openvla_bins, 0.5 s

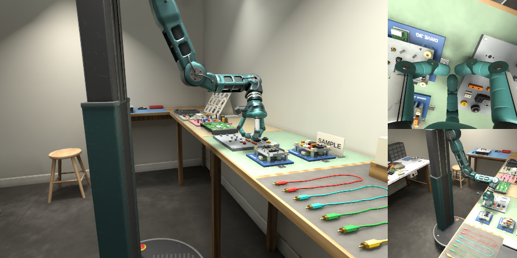R 239 44 918, -5 99 15, -2 -15 99, 9, tips 0 -13 136, 11 7 136, -11 6 136. Base. Camera 277, -2 -98 -20

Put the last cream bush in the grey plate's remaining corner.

96 118 191 134 61 106 16 128 128 128 128 128 128 128 128 128 128 128 128
